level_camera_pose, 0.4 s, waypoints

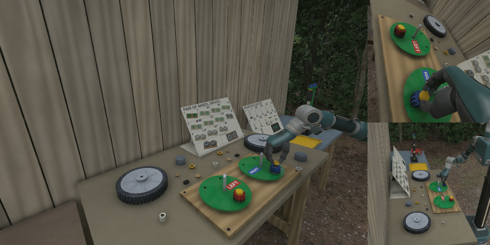R 369 407 671, 0 100 0, -99 0 13, 16, tips 15 30 125, 24 62 125, 6 59 126, -10 42 56, -22 41 51. Base. Camera 501, -2 31 95, 100 5 0
R592602418500600500401500513016t500500500i500500500m500500500r500500500l500500500 B500500500

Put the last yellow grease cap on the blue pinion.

R593605418500600500401500514001t502515496i499493498m500493497
